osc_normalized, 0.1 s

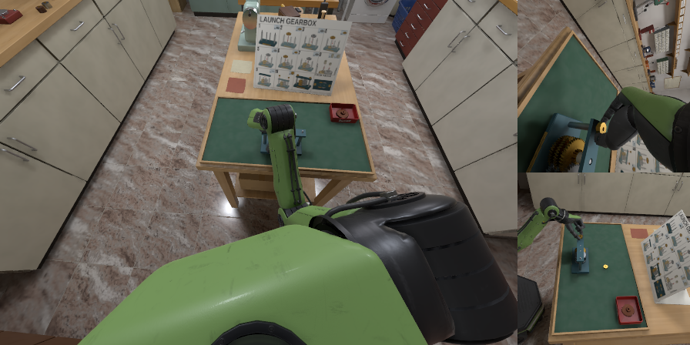R 534 -169 126, 33 -47 -82, 72 69 -10, 10, tips 15 29 124, 15 65 126, 6 44 74, -10 41 66. Base. Camera 110 -18 639, 43 -13 -89, -29 -96 0

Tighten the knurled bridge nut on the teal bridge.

[0.000, -0.003, 0.000, 0.174, 0.045, -0.227, 1.00, 0.000, 0.024, -0.007, 0.001, -0.021, -0.007, 0.000, 0.000, 0.000, 0.000, 0.000, 0.000, 0.000, 0.000, 0.000]
